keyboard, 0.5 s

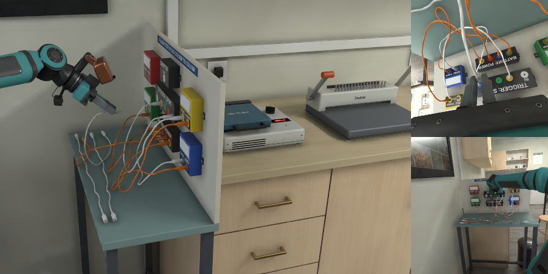R -264 565 1487, 75 65 12, -16 0 99, 11. Base. Camera 797, 1 40 92, 100 -3 0

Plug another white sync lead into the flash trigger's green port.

> d79 f14 w49 q8 x10
